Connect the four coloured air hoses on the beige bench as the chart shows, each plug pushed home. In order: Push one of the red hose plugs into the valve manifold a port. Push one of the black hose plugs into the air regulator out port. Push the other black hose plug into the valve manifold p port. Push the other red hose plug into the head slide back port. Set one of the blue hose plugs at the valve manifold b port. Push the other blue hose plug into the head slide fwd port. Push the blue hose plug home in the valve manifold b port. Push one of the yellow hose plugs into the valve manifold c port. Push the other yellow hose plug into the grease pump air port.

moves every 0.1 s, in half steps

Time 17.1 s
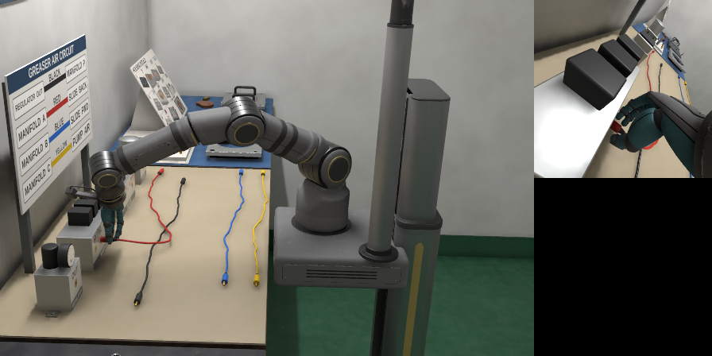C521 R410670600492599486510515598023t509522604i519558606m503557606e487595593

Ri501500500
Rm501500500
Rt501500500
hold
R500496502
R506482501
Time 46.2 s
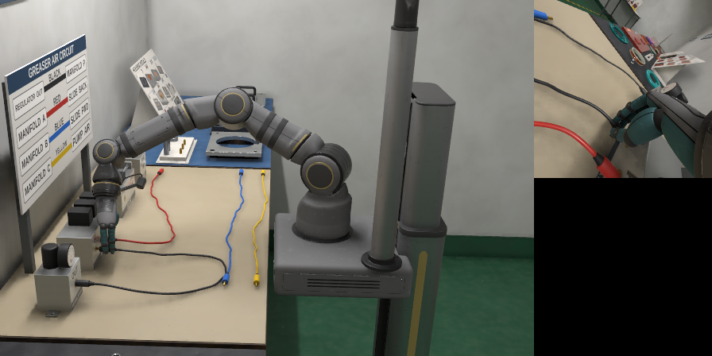C521 R412670588496600501506501400007t514529604i520548606m506549606e481597628

hold
R494498503
hold
hold
R490500503t502526488i497486493m498485492
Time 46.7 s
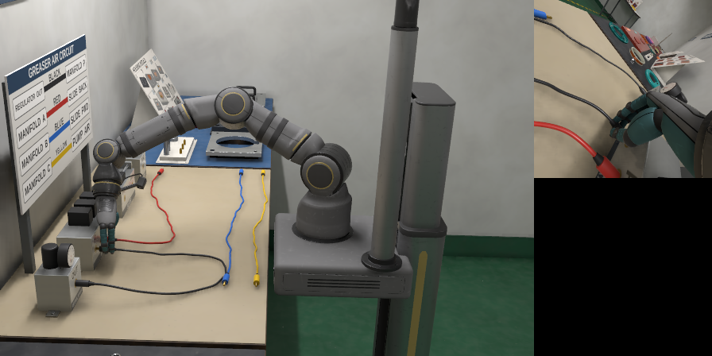C521 R412670588496600500505501400007t514529604i520548606m506549606e481597628

R485500505t502527487i497485493
R483500506
R483498506t503528487
R481498508
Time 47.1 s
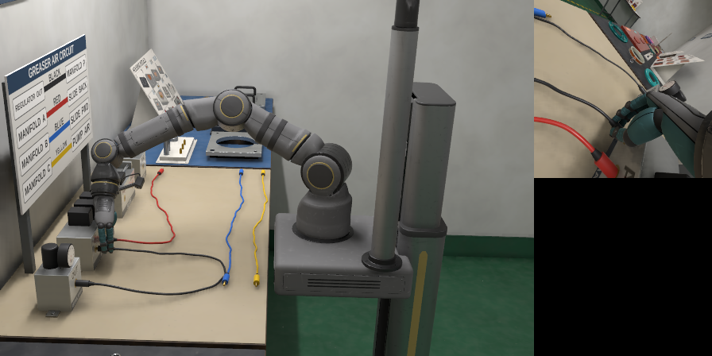C521 R410670589496600500505501400007t515529604i522548605m508549606e480598627

R479500508
R479500510
R479500510
R479500508
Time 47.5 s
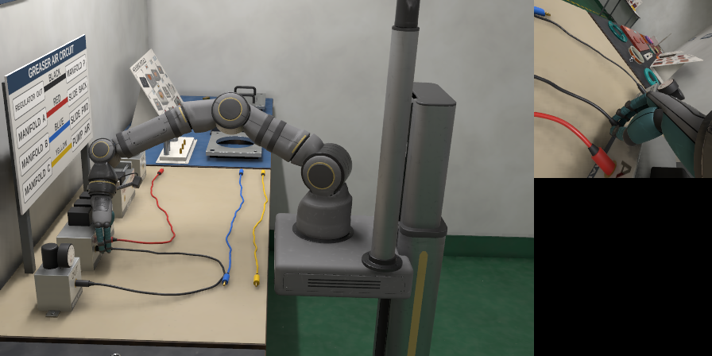C521 R409670589496600500506500400007t516531604i523549606m509551606e479600627

R485500505
hold
hold
R496500504
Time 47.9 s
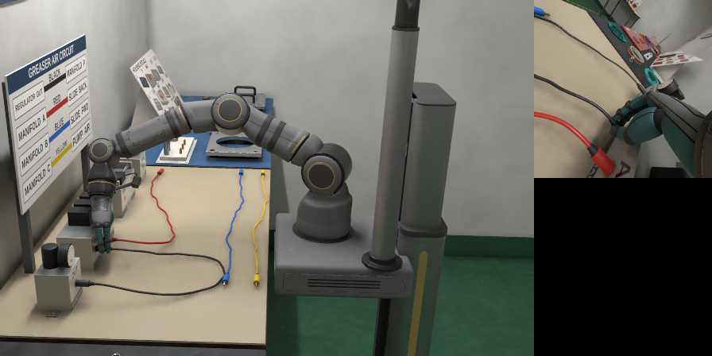C521 R409670589496600500506501400007t516531604i523549606m509551606e479600627

R506500503
R510498501
Rt501520491i496488495m497487494
Rt501507498i499496499m499495499
